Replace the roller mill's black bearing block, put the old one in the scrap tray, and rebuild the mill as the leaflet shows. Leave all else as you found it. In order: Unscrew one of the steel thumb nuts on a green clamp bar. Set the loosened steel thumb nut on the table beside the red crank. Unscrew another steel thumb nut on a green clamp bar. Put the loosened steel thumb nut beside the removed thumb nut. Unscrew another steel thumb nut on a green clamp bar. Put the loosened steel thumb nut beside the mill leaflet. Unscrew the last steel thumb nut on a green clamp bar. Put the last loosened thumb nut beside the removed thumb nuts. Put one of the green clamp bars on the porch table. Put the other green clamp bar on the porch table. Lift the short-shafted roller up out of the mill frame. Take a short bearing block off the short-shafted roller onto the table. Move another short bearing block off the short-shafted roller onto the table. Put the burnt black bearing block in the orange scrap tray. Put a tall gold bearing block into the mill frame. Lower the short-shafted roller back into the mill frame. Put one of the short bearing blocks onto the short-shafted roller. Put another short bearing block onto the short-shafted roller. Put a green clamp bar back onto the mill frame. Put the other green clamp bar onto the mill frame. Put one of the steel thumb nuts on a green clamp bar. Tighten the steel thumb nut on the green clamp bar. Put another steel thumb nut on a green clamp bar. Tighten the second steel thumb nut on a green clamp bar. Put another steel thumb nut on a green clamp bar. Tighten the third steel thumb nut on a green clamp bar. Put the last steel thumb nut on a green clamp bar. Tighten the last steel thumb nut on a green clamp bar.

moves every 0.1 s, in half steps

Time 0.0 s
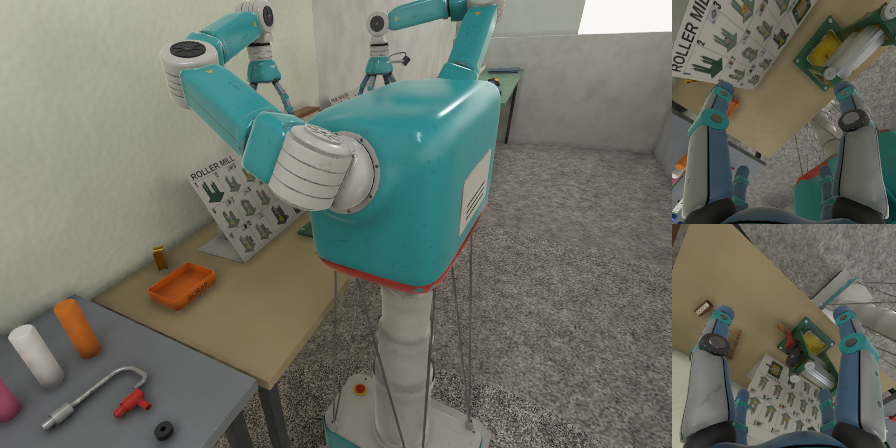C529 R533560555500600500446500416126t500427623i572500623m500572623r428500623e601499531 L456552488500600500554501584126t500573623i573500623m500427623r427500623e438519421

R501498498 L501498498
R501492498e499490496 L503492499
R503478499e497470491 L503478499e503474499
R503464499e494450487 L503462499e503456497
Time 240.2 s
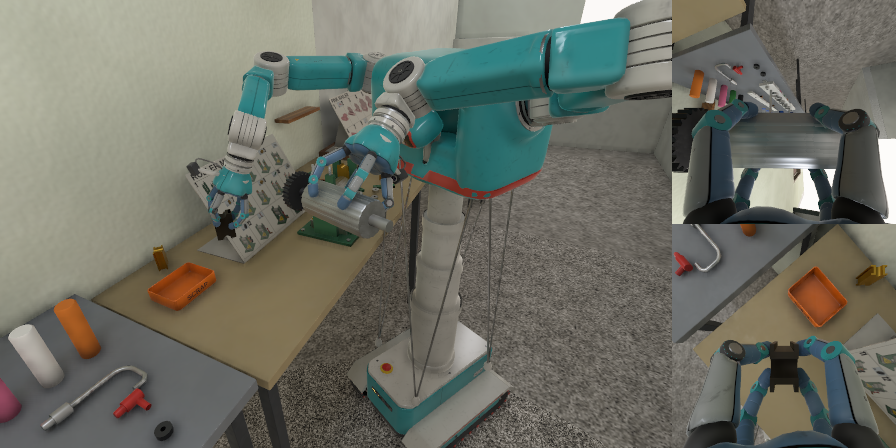C529 R427601435461591486535529589032t500477622i523500622m500523622r477500622e456532512 L501562369445565448582553479073t500544623i545500623m500458623r457500623e587514355

R420548552 Lt501479496i464501488m510532490r525501494
R424546553 Lt501479496i464501488m510532490r525501494
R424546553m501472484 Lt501479495i464501488m510532489r525501494
R430542547m501472484 Lt501479495i464501488m510532489r525501494
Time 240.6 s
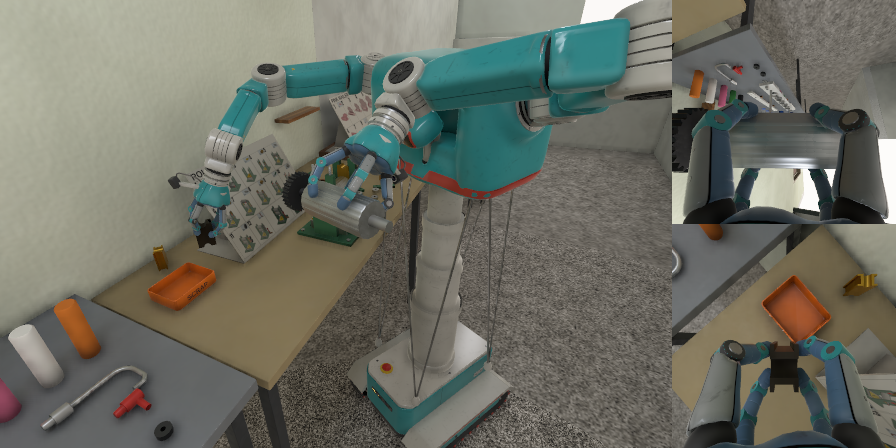C529 R410613447461591486536529589032t500477622i523500622m500523622r477500622e453540519 L501562369445565448582553479073t500544623i545500623m500458623r457500623e587514355

R441536540m501472484 Lt501479496i464501488m510532490r525501494
R459524531m501472484 Lt501479496i464501488m510532490r525501494
R477512520m501472484 Lt501479496i464501488m510532490r525501494
R491502510m501472484 Lt501479495i464501488m510532489r525501494
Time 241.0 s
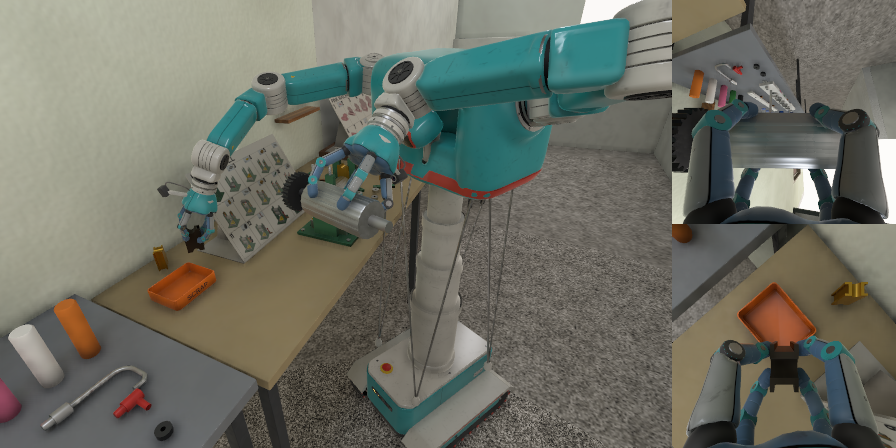C529 R400620454461591486535529589032t500477622i523500622m500523622r477500622e453545521 L501562369445565448582553479073t500544623i545500623m500458623r457500623e587514355

Rm501472484 Lt501479495i464501488m510532489r525501494
Rm501472484 Lt501479496i464501488m510532490r525501494
Rm501472484 Lt501479496i464501488m510532490r525501494
R503494503m501472484 Lt501479496i464501488m510532490r525501494
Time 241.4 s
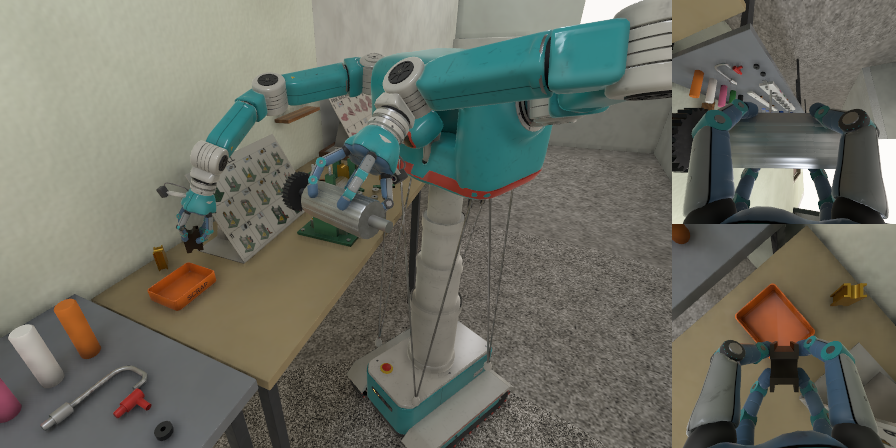C529 R400620454461591486535529589032t500477622i523500622m500523622r477500622e453546521 L501562369445565448582553479073t500544623i545500623m500458623r457500623e587514355

Rm501472484 Lt501479495i464501488m510532489r525501494
Rm501472484 Lt501479495i464501488m510532489r525501494
R503492503m501472484 Lt501479496i464501488m510532490r525501494
Rm501472484 Lt501479496i464501488m510532490r525501494
Rm501472484 Lt501479496i464501488m510532490r525501494
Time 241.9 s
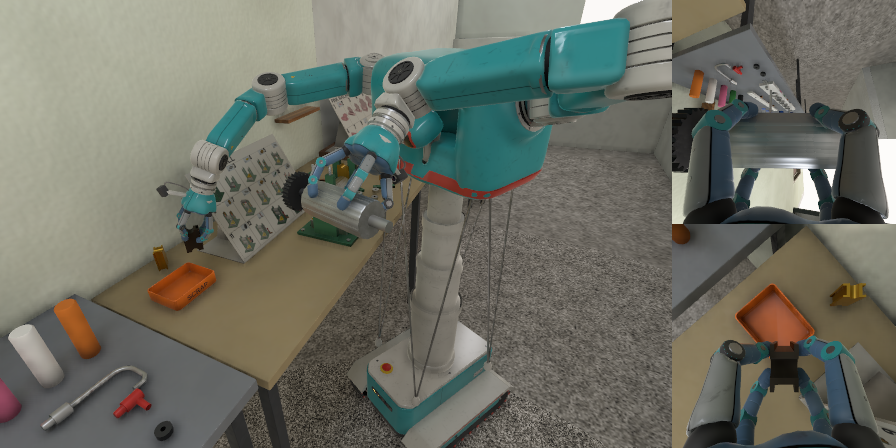C529 R400620454461591486535529589032t500477622i523500622m500523622r477500622e453545521 L501562369445565448582553479073t500544623i545500623m500458623r457500623e587514355

Rm501472484 Lt501479495i464501488m510532489r525501494
Rm501472484 Lt501479495i464501488m510532489r525501494
R501494503m501472484 Lt501479496i464501488m510532490r525501494
R500494506m501472484 Lt501479496i464501488m510532490r525501494 B500500501
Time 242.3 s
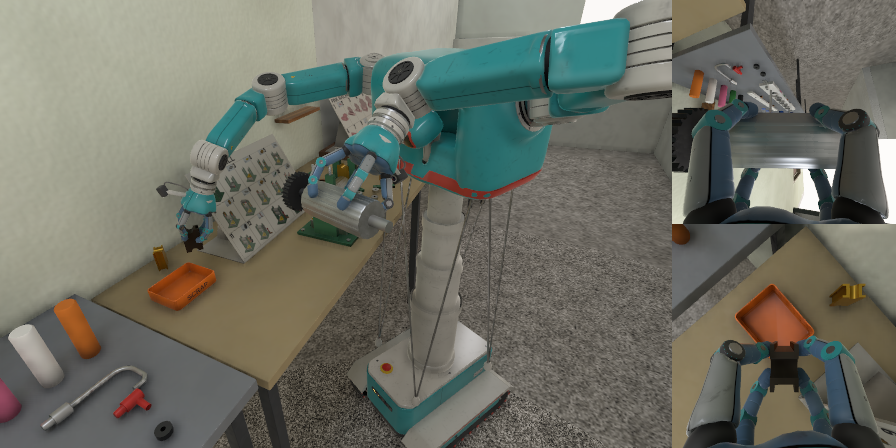C529 R399620454461591486535529589032t500477622i523500622m500523622r477500622e453545521 L501562369445565448582553479073t500544623i545500623m500458623r457500623e587514355

Rm502472484 L508492502t501479496i464501488m510532490r525501494 B499500503
R500496506500502500500m502472484 L510492501t501479495i464501488m510532489r525501494 B498500506
R498494506m502472484 L515492500501498503500t501479495i464501488m510532489r525501494 B498500509
R498494506m502472484 L515492499t501479496i464501488m510532490r525501494 B498500511
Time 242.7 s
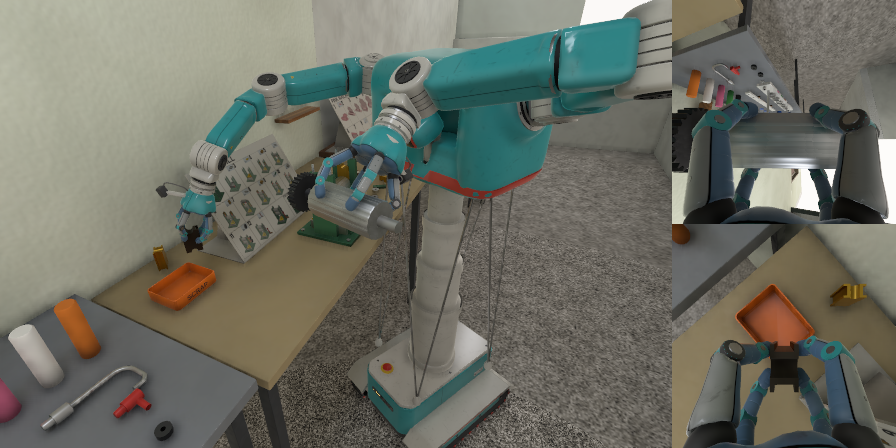C529 R399620453461591486535529589032t500477622i523500622m500523622r477500622e453545521 L504562368446565447582553481073t500544623i545500623m500458623r457500623e590514355

R497494510500502500500m502472484 L514492496500498500500t501479496i464501488m510532490r525501494 B497501512
R493494515500504500500m502472484 L513492498500498500500t501479496i464501488m510532490r525501494 B496501514
R491494520m502472484 L513490500t501479495i464501488m510532489r525501494 B496502516
R493494523499504502500m502472484 L513490500501498503500t501479495i464501488m510532489r525501494 B495502517
